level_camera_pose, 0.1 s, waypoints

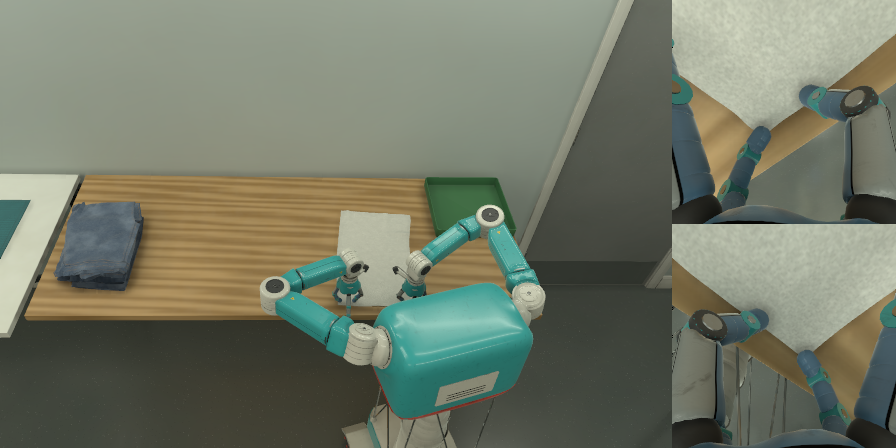R 342 1621 1216, 1 100 0, 100 -1 2, 35, tips 0 -24 123, 95 0 109, 0 24 123, -95 0 110. L 109 1618 1216, 0 100 0, 100 0 2, 35, tips 0 24 123, 93 0 111, 0 -24 123, -96 0 108. Base. Camera 1643, 3 71 70, 100 -4 0
R585905554501600500600499502035t500500500i500500500m500500500r500500500 L527904554500600500600500502035t500500500i500500500m500500500r500500500 B500500500

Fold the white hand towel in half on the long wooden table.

R585906554501600500600499502036i502500498m500501500r498500498 L527905554i503500497r500500499 B499500500
